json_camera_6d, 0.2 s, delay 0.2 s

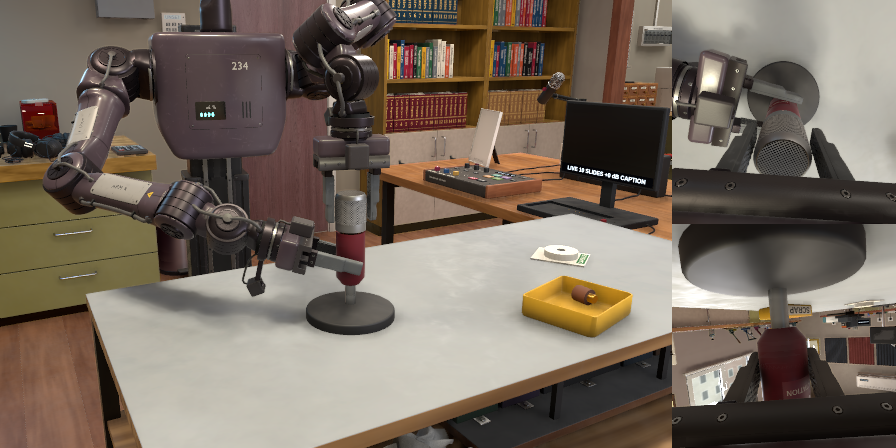R 29 60 986, 97 25 6, 1 -26 96, 46. L 24 -17 967, 0 96 26, 97 -6 23, 57. Base. Camera 1212, 0 -96 -26
{"right": {"position": [0.029, 0.060, 0.986], "rotation": [-0.256, 0.932, 0.256, 0.006, -0.263, 0.965], "gripper": 0.046}, "left": {"position": [0.024, -0.017, 0.967], "rotation": [-0.237, -0.254, 0.938, 0.972, -0.064, 0.228], "gripper": 0.057}, "base": [0.000, 0.000, 0.000]}

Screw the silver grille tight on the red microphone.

{"right": {"position": [0.029, 0.061, 0.986], "rotation": [-0.260, 0.931, 0.256, 0.008, -0.263, 0.965], "gripper": 0.038}, "left": {"position": [0.025, -0.017, 0.967], "rotation": [-0.824, -0.147, 0.548, 0.567, -0.219, 0.794], "gripper": 0.042}, "base": [0.000, 0.000, 0.000]}
